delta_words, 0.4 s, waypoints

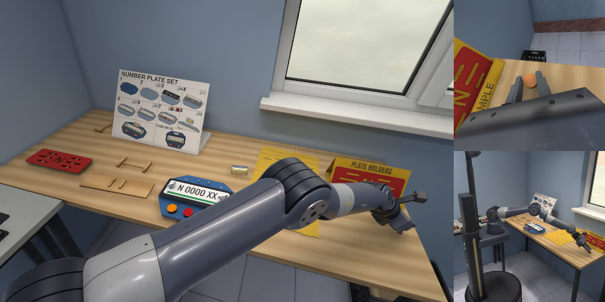R 565 577 444, 75 64 14, 18 1 -98, 29. Base. Camera 1426, 3 60 80, 100 -5 0

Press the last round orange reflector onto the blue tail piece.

R left 145 up 52 near 2 ccw 4 close 29 B500500500
